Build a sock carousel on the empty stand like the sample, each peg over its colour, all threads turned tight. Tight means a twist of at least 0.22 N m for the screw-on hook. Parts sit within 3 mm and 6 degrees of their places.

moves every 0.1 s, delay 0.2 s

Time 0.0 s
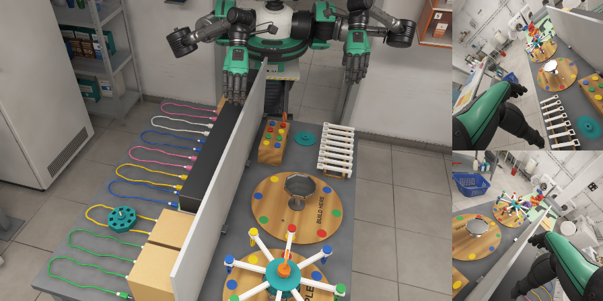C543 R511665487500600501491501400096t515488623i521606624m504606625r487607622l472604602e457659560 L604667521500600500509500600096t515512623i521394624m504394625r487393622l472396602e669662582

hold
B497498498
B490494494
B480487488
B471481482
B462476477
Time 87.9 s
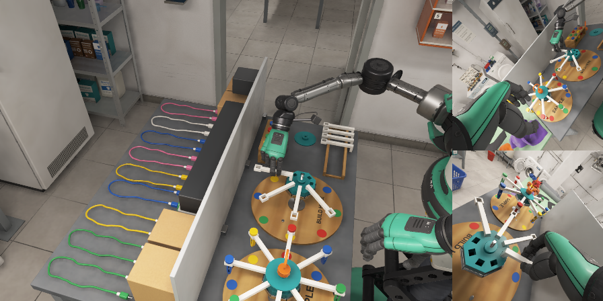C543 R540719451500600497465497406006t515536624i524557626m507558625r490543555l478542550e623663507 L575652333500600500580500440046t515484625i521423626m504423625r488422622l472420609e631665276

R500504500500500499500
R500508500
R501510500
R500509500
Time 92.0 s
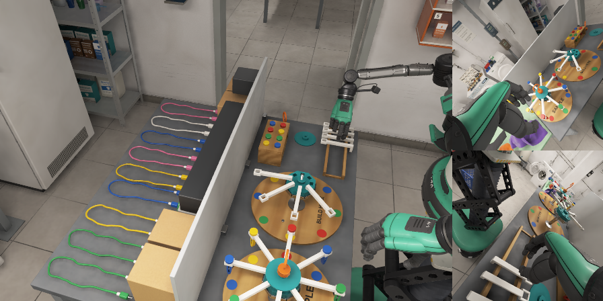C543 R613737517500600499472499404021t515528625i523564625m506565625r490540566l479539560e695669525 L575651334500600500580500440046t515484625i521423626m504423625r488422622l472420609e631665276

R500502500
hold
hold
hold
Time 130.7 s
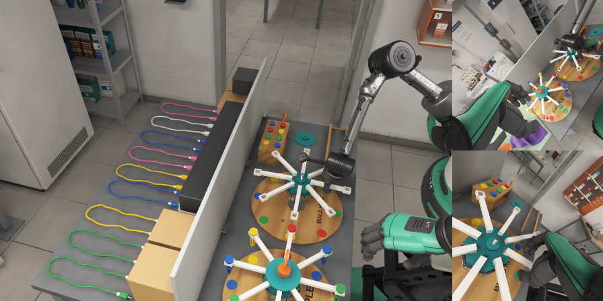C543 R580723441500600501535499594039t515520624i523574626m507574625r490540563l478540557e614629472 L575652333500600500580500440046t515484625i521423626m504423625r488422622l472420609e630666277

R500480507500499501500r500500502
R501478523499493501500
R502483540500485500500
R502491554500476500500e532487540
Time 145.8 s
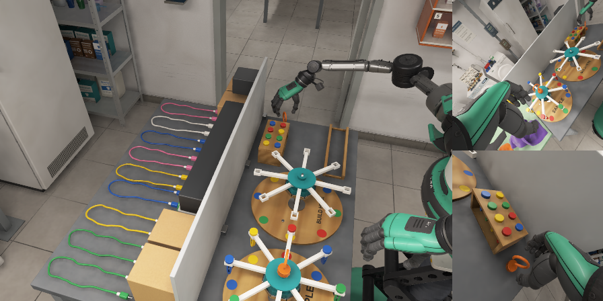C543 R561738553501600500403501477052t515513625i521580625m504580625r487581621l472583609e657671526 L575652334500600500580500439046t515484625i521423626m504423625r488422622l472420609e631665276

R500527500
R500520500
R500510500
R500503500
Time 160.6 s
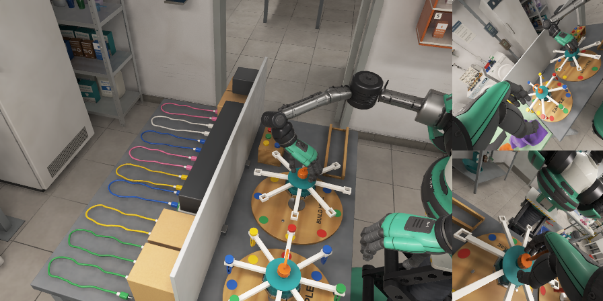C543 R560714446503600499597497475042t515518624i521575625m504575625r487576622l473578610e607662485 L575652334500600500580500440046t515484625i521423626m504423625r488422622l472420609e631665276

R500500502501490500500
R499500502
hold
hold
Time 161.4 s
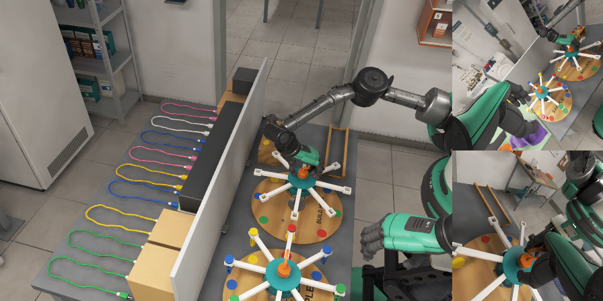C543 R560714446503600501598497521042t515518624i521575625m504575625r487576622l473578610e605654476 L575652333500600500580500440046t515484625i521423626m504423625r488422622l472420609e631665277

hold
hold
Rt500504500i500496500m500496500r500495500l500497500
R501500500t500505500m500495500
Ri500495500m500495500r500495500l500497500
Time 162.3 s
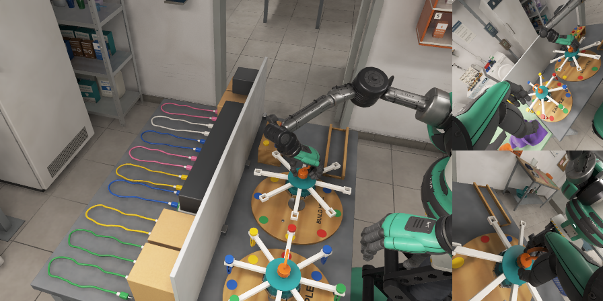C543 R560714445503600502598497521030t515524624i521570625m504568625r487567622l473573610e605654476 L575652334500600500580500440046t515484625i521423626m504423625r488422622l472420609e631665276

Rt500499500m500499500r500497500l500495500
Rt501508498i500495499m501497499l500495500
Rt501517495i500490498m501495498
Rt502524492i500487497m501493497
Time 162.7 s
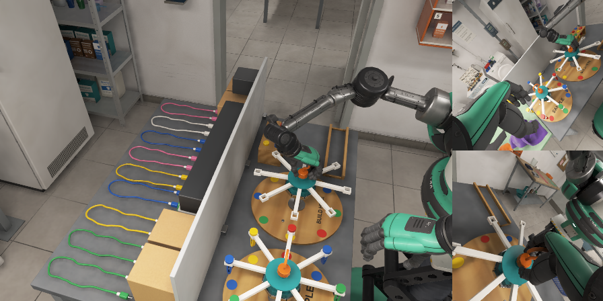C543 R560714445503600502598497521029t515525624i521571625m504567626r487563622l473568610e605654476 L575652333500600500580500440046t515484625i521423626m504423625r488422622l472420609e631665276

Rt502522493i500489497
R500500501500509500500i499488497m500492497r500499500l500499500
R501501501500530500500e504502512
R502502502500549500500
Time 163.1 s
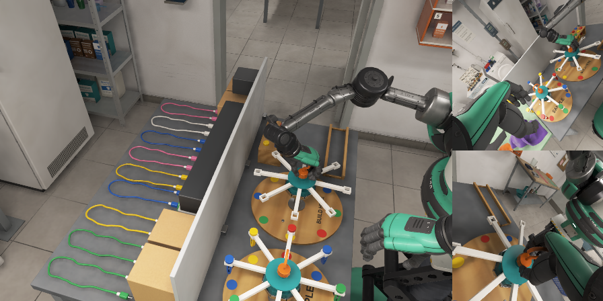C543 R560714445503600502599497517024t515528624i521569625m504566625r487563622l473565610e605654476 L575652333500600500580500440046t515484625i521423626m504423625r488422622l472420609e631665276

R502501502500557500500t503524491i499486496m500492497e515502536
R502501502499559500500t504528490i499485496m501491497
R502501501499559500500t506531488i499484495m501490496
R502501500499559499500
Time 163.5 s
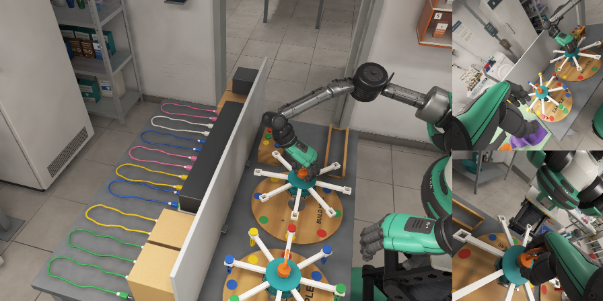C543 R560715446502600500584498445023t513529623i521569625m504565625r487562622l473565610e610655489 L575652334500600500580500439046t515484625i521423626m504423625r488422622l472420609e631665276

R502501500499559499500
R502500499499559500500t507531488e543491542 Le501500500
R502500499499559501500
R502500498499556500500e540478524
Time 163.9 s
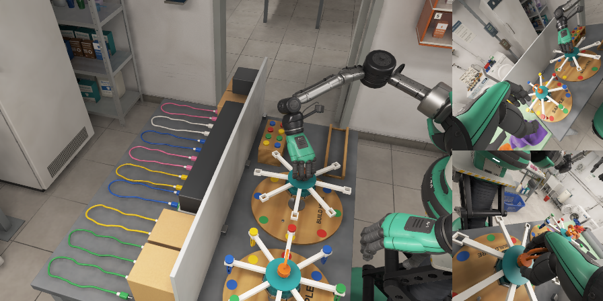C543 R560715446502600498515498401023t513529624i521568625m504565625r487562622l473565610e625654508 L575652334500600500580500439046t515484625i521423626m504423625r488422622l472420609e631665276

R502500497499551500500 Le497502500
R502500496499547500500e523457497
R502500496499538501500t508531487
R502500496499528501500
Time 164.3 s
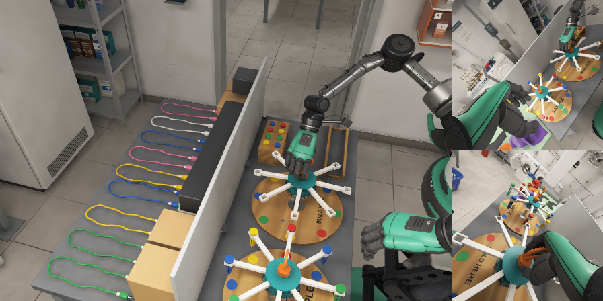C543 R560715446500600498451498413023t513529624i521568625m504565625r487562622l473565610e636646514 L575651334499600500580500439046t515484625i521423626m504423625r488422622l472420609e631665276

R501501496500522500500
R501501496500521500500e499459467
R501501496500520500500e499470473
R502501496500520500500t509530488e499482481
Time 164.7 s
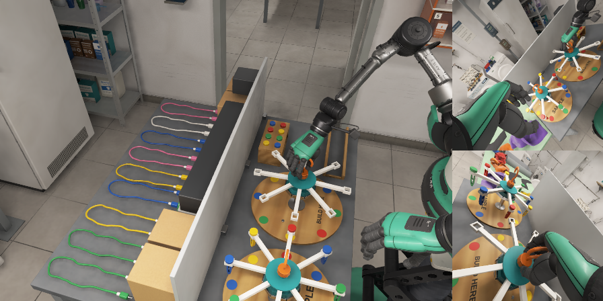C543 R561715446498600498418497443023t513529623i521568625m504565625r487562622l473565610e640625504 L575651334500600500580500439046t515484625i521423626m504423625r488422622l472420609e630665277

R502502496500522499500e498490487
R501502497500525499500e495499495
R500502496500526500500e493508504
R500501496500527501500e490515508
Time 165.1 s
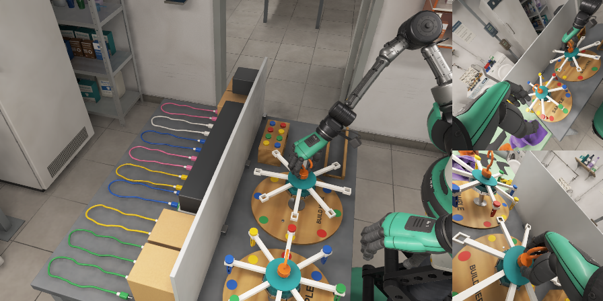C543 R561715446498600498405498467023t513529623i521569625m504566625r487562622l473565610e640620499 L575652334500600500580500439046t515484625i521423626m504423625r488422622l472420609e630665277

R501502497500535500500e482521506
R500502497499547500500e472516492
R500502496499555500500
R500501496500558500500t509530488i499482495e463499457
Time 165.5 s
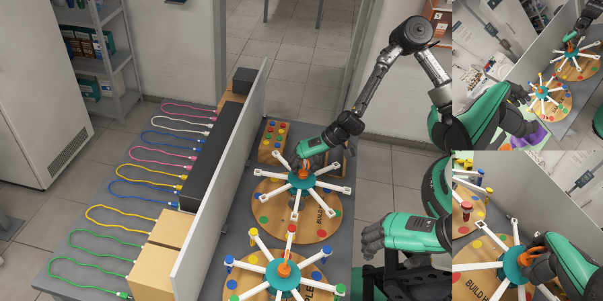C543 R561715446498600499401498513023t514530623i521569625m504566625r487562622l473565610e636625501 L575651334499600500580500440046t515484625i521423626m504423625r488422622l472420609e630665276

R499501496500558499500e465500452
R499501497500558499500e466510458
R499502497500559499500
R499502498500559499500
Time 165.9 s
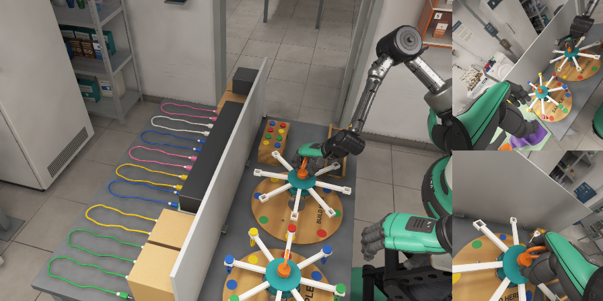C543 R561715445497600501451497587023t516530624i521570625m504566625r487562622l473565610e620627484 L575651333499600500580500440046t515484625i521423626m504423625r488422622l472420609e631665276

R498502499500558499500
R498502500500558499500e481523478
R499502501500554499500t504529488
R500503501500546498500e492505475
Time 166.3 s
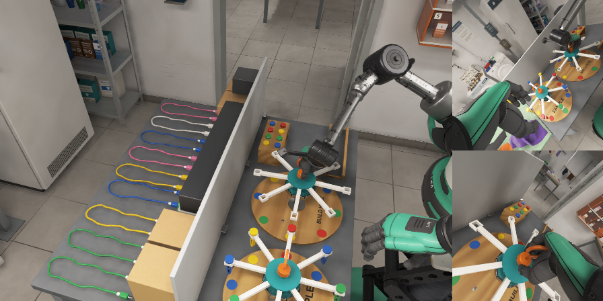C543 R560715445499600503521497598023t518530624i521570625m504565625r487562622l473565610e612634475 L575652333499600500580500440046t515484625i521423626m504423625r488422622l472420609e631665276

R501503501499541498500e500485458
R500502500499530500500e503482459
Rt502529488m500492497
R500502501500503500500
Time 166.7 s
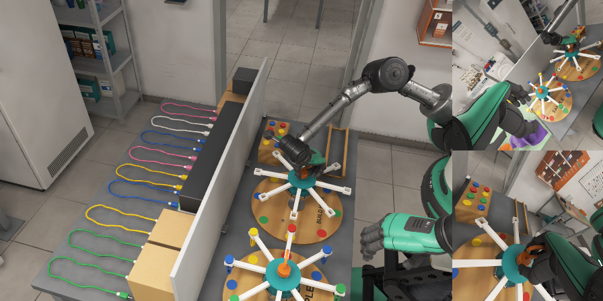C543 R560715445502600503576497565022t519530624i521570625m504564625r487562622l473565610e608636463 L575652333500600500580500440046t515484625i521423626m504423625r488422622l472420609e630665276

hold
Rt501527489
R501501500t500514496i500491498m501496499
R501499500t501500500i501500500m501500500
Rt500499500i500501500m500501500r500501500l500501500
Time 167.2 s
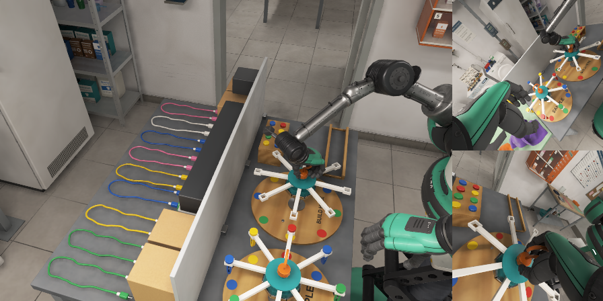C543 R560715445501600503580497560023t518529624i521570625m503564625r487562622l473565610e609634458 L575652333500600500580500440046t515484625i521423626m504423625r488422622l472420609e631665276

R501499501t500499500i500502500m500502500r500502500l500502500
R501499501500486500500t500499500i499502500m500502500r500503500l500503500e502497507
R501499500500463500500t500498500i500503500m500503500r500504500l500504500e504496520
R501499500500447500500t498491500i500506500m500509500r500511500l500511500e507494529
R501499499500442501500t497490500i500504500r500510500e510494535
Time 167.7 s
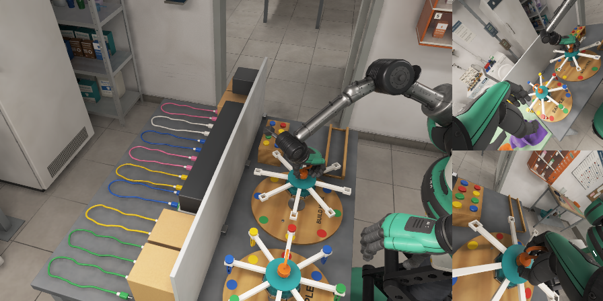C543 R560715445501600503576497565028t518526624i521573625m504567625r487564622l473566610e609633459 L575652333500600500580500440046t515484625i521423626m504423625r488422622l472420609e631665276

R501499500500442501500t497494500i500501500e512497540
R501499500500442501500t498499500i500498500r500503500e514502546
R500499500500442501500
R500499500500442501500
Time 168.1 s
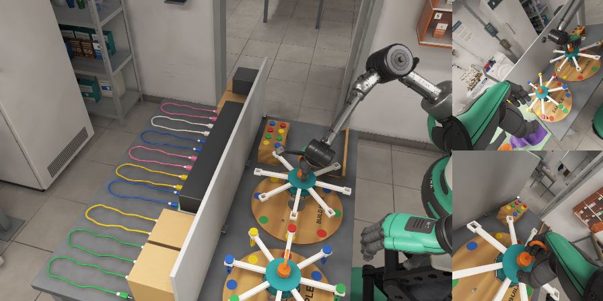C543 R561714445500600503507497600044t516517624i521577625m504575625r487575622l472577610e613631473 L575652333500600500580500439046t515484625i521423626m504423625r488422622l472420609e631665276

R500499500501442501500
R501499500501442501500
R501500501500443501500e536507546
R501500502500443501500
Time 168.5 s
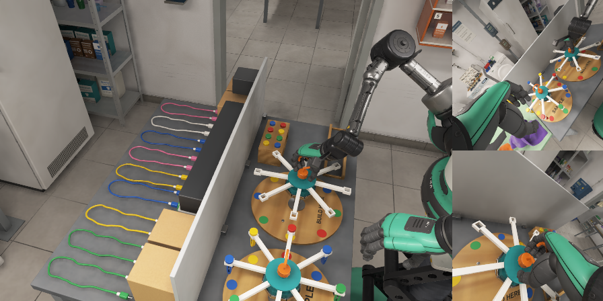C543 R560714445498600501423497564042t515518624i521575625m504576625r487576622l472577610e625631496 L575652333500600500580500439046t515484625i521423626m504423625r488422622l472420609e631665276

R500500502500447501500e533513535
R500501502500453500500
R499500502500458500500
R499500502500462500500
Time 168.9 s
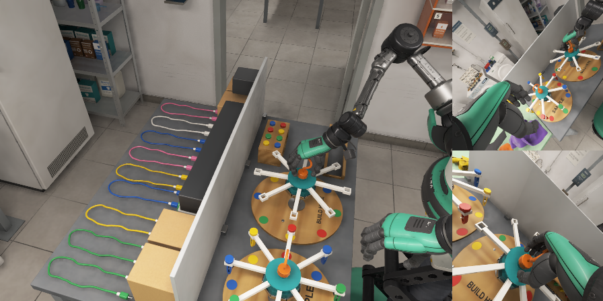C543 R561714444497600500400497499042t515518624i521575625m504576625r487576622l472577610e636635508 L575651334500600500580500440046t515484625i521423626m504423625r488422622l472420609e631665276

R498500502499464500500e505526515
R498500503499465500500e500540516
R498501503500463500500e495549514
R499501503501459500500e488551506
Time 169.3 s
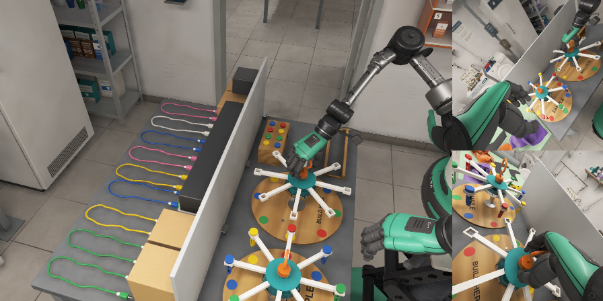C543 R561714444498600498416498445042t515518624i521575625m504576625r487576622l472577610e641642515 L575652333500600500580500440046t515484625i521423626m504423625r488422622l472420609e631665276

R499501502500454500500e479545496
R499501501500449500500
R499500500500444500500
R499500500500442500500
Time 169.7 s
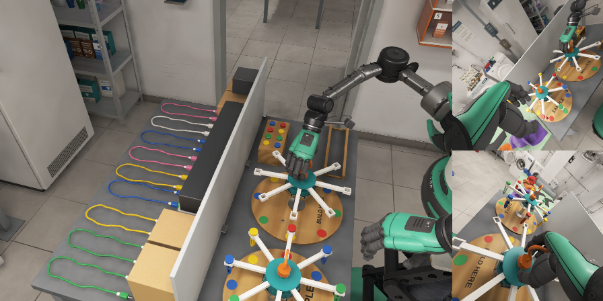C543 R561715445500600498460498408042t515518624i521575625m504576625r487576622l472577610e636661518 L575652334500600500580500440046t515484625i521423626m504423625r488422622l472420609e630665276

R499500500500441500500e457504460
R499500499501441501500e459495455
R499499499501441501500
R500500499501441501500e469493453
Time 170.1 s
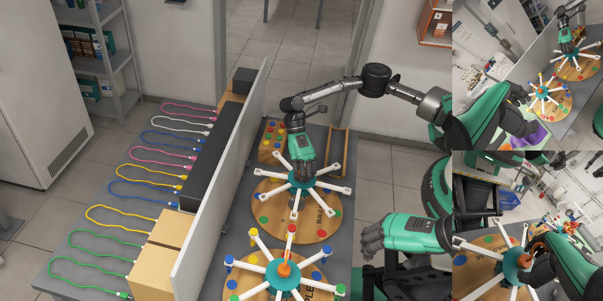C543 R561715446503600497539496408042t515518624i521575625m504576625r487576622l472577610e621668505 L575652334500600500580500440046t515484625i521423626m504423625r488422622l472420609e631665276

R500501499502441501500e474484454
R499500499502441501500e481471456
R499499499502444501500e489464462
R499498501502463501500e495473476
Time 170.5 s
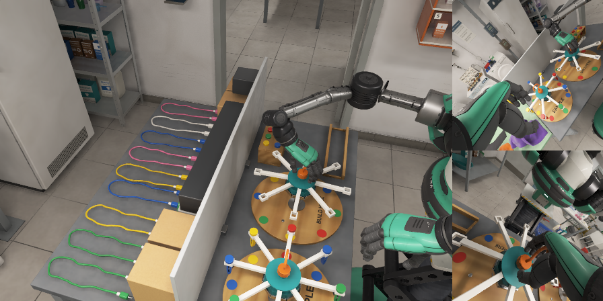C543 R561715445503600498594496467042t515518624i521575625m504576625r487576622l472577610e608664487 L575652333500600500580500440046t515484625i521423626m504423625r488422622l472420609e631665276

R499499502502484501500
hold
hold
hold
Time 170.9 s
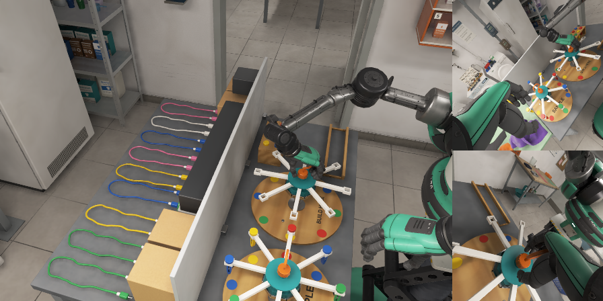C543 R560714445503600501598497521042t515518624i521575625m504576625r487576622l472577610e605654477 L575652333500600500580500440046t515484625i521423626m504423625r488422622l472420609e631665276

hold
Rt500505500i500495500m500495500r500495500l500497500
hold
Rt500505500i500495500m500495500r500495500l500496500
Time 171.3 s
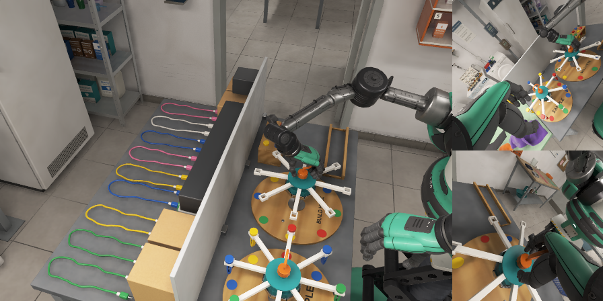C543 R560715446503600501598497521042t515518624i521575625m504576625r487576622l472577610e605654477 L575652334500600500580500440046t515484625i521423626m504423625r488422622l472420609e631665276

Rt500504500i500495500m500495500r500495500l500496500
Rt500504500i500495500m500495500r500495500l500496500
Rt500504500i500495500m500495500r500495500l500496500
Rt500499500i501500500m500495500r500495500l500495500
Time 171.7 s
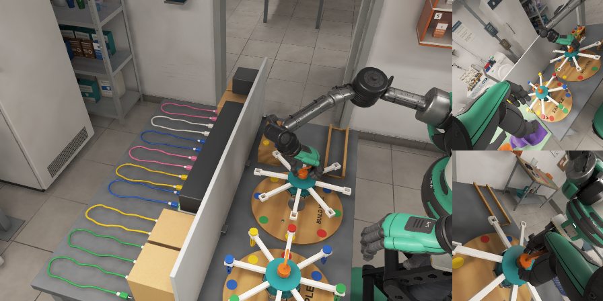C543 R560715446503600501598497521029t515524624i521569625m504568625r487569622l472572610e605654477 L575652334500600500580500440046t515484625i521423626m504423625r488422622l472420609e631665276

Rm500495500r500495500l500495500
Rt500506499i500495499m501499500r500496500l500493500
Rt501519495i499489497m501497498r500497500
Rt502526492i499485496m501495497
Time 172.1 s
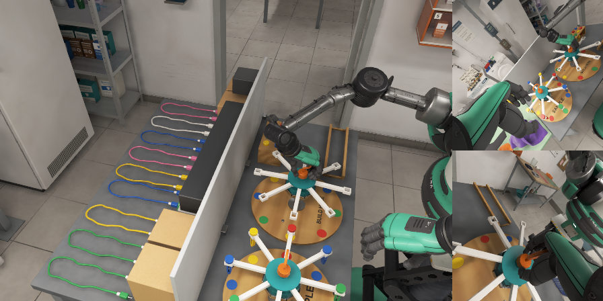C543 R560714446503600501598497521028t515524625i522568626m503564626r487563622l472567610e605654477 L575652333500600500580500440046t515484625i521423626m504423625r488422622l472420609e631665276

Rm500494497
R501500500500511500500m500493498
R501501501500533500500i499485496e504502513
R500502502500550500500t503524492m500493497
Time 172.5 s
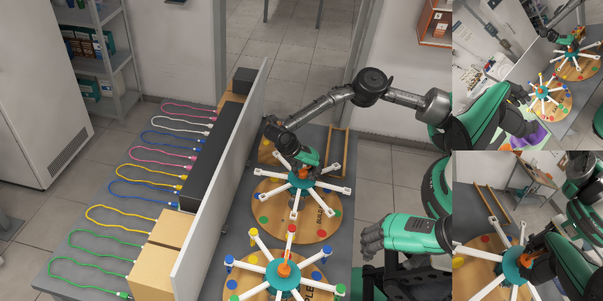C543 R560715445503600501598497520024t515527624i522567626m504565625r487560622l472562610e605655477 L575652333500600500580500440046t515484625i521423626m504423625r488422622l472420609e631665276

R500502502500557500500t504528490i499483495m500492497e514504535
R501502501499559500500t505530489i499481494e521499543
R501502501499559500500t505532487i499480493m501491496
R501501501499559499500e535503550
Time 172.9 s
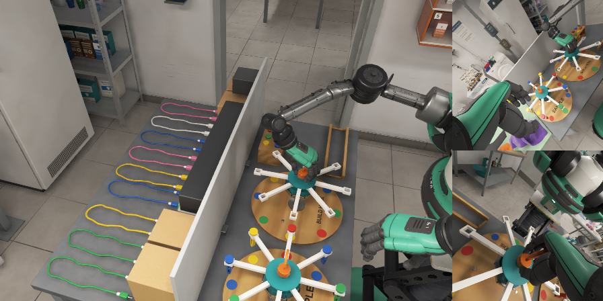C543 R560715446503600501593498462023t514527624i522567626m503564625r487560622l472562610e608656485 L575652333500600500580500440046t515484625i521423626m504423625r488422622l472420609e631665276

R502501500499559499500
R502501500499559500500t506531488e543492542
R502501499500559500500
R502501498500556501500e540476523
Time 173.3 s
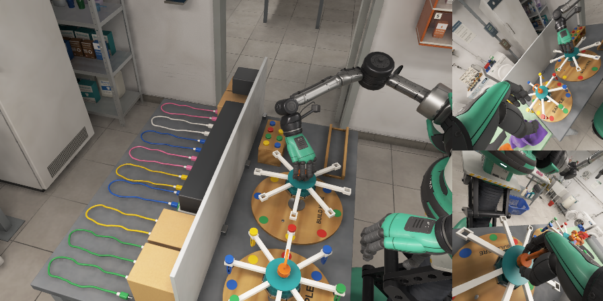C543 R560715446502600498533498406023t514528624i522566626m504565625r487560622l472562610e621655504 L575652334500600500580500439046t515484625i521423626m504423625r488422622l472420609e630666277

R502501497499552501500
R502501497499547500500e524458498
R502500496499537500500
R502501496499527500500
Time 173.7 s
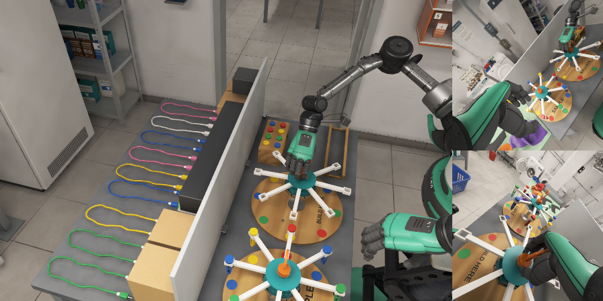C543 R560715446500600498456498410023t514528624i522566626m504565625r487560622l472562610e636646514 L575652334500600500580500440046t515484625i521423626m504423625r488422622l472420609e630666277

R502501496500522500500
R502502496500521500500e499457465
R502502496500520500500t508532488e499468471
R502502496500520500500e499481481
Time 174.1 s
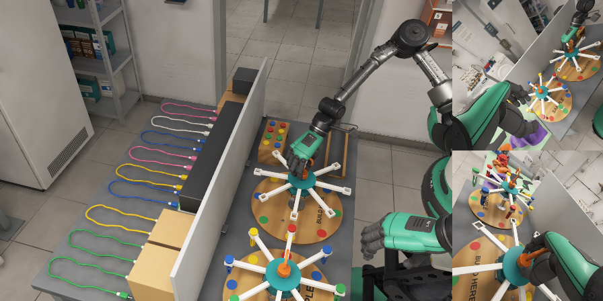C543 R560715446499600497421497438023t513528624i522566626m504565625r487560622l472562610e640629507 L575651334500600500580500439046t515484625i521423626m504423625r488422622l472420609e631665276

R502502497500523499500e497491488
R501502497500525499500e495501497
R501502497500526500500t509531488i498480493m500490497e493511506
R501502497500528501500e489517508
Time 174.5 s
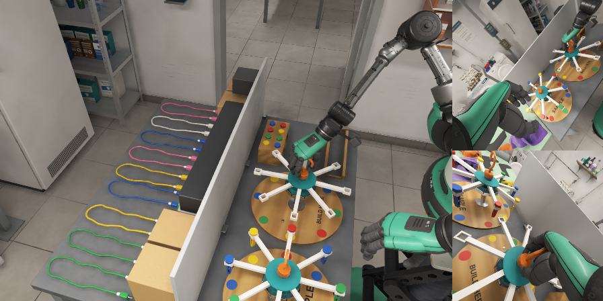C543 R561715446498600498406498465023t513528624i522566626m504565625r487560622l472562610e640620499 L575651334500600500580500439046t515484625i521423626m504423625r488422622l472420609e631665276

R500502497500537500500e480521504
R500502497500549499500
R500502496500556499500
R500501495500558500500
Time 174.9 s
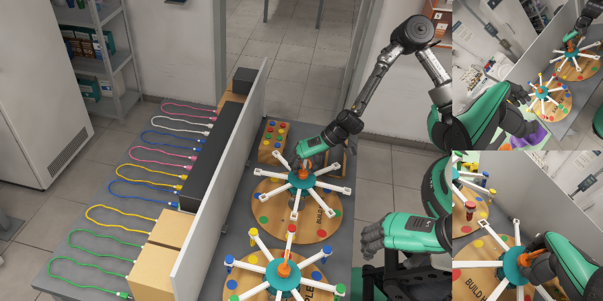C543 R561715446497600499400497508023t514528624i521567626m503564625r487560622l472562610e636626501 L575651334500600500580500440046t515484625i521423626m504423625r488422622l472420609e631665276

R500502496500559499500
R500502497500559499500
R500502498500558499500
R499502498500558499500
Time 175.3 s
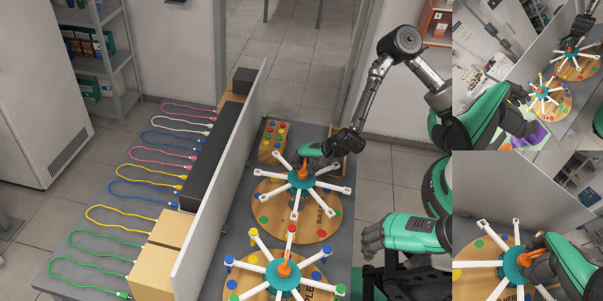C543 R560715446497600501437498578023t516528624i521567626m503564625r487560622l472562610e622627487 L575651334499600500580500440046t515484625i521423626m504423625r488422622l472420609e630665276

R499502499500559498500
R499502499500558498500e481523478
R499502500500552499500
R500503500500544499500e494500473
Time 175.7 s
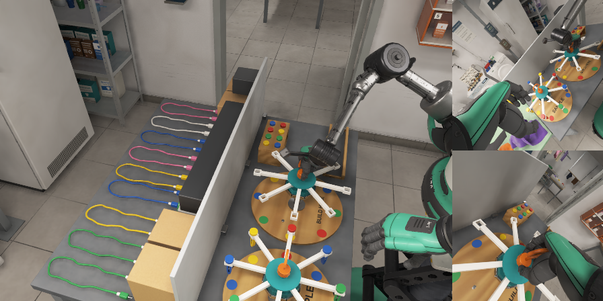C543 R560715445499600503516497599022t518528624i521568626m503564625r487560622l472562610e611635475 L575651333499600500580500440046t515484625i521423626m504423625r488422622l472420609e631665276

R501504500500539499500t502531487i499478492m501493497e501483456
R500502500500527500500e503483461
hold
R500502501499503500500
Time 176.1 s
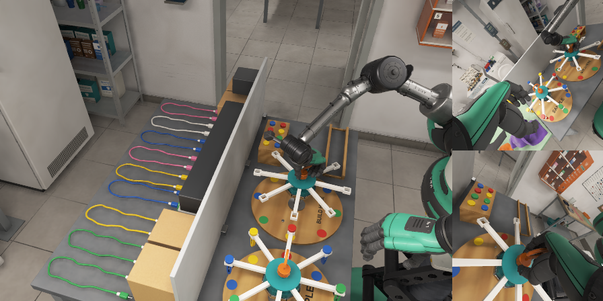C543 R560715445502600503573497568022t519528624i521567626m503563625r487560622l472562610e608635462 L575652334500600500580500440046t515484625i521423626m504423625r488422622l472420609e631665276

Rt501530488
Rt501526491i499481494m501494498
R500501500t500511497i500492498m500497499
R500500500t501500500i500501500m500501500
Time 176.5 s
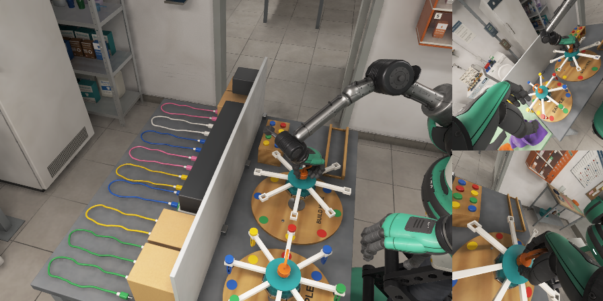C543 R560715446501600503581497559022t518528624i521568625m503564625r487560622l472562610e609634458 L575652334500600500580500440046t515484625i521423626m504423625r488422622l472420609e631665276

Rt500499500i500501500r500501500l500501500
R500500500500498500500t500499500i500501500m500502500r500503500l500503500
R501500500500481500500t500498500i500502500m500502500r500504500l500504500e502497508
R501500500500459500500t500496500i500504500m500505500r500506500l500506500e505496523
R501500500500445501500t499491500i500508500m500509500r500513500l500511500e508494531
